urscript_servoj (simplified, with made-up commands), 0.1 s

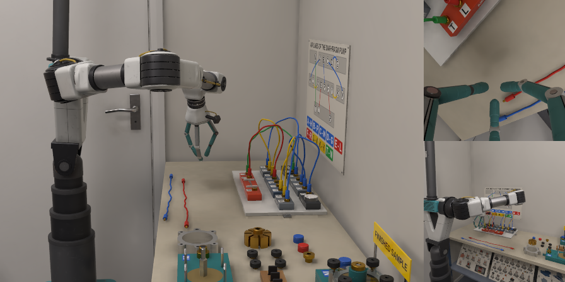R joints 107 44 -107 114 -82 58 48, 468 -16 116, 10 35 -93, -94 -27 -20, 22, tips 0 -17 200, 15 9 199, -15 9 200. Torso joints 309. Base. Camera 351 -1933 583, 8 97 -21, 100 -8 0
servoj([1.8588, 0.7762, -1.8734, 1.9825, -1.4391, 1.0072, 0.8404])
rq_move(223)
set_thumb([0.000, -0.017, 0.200])
set_index([0.015, 0.009, 0.199])
set_middle([-0.015, 0.009, 0.200])
set_torso([0.309])
set_base([0.000, 0.000, 0.0000])

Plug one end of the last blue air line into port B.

servoj([1.7848, 0.8297, -1.8527, 2.0642, -1.4665, 0.9082, 0.5363])
set_torso([0.311])
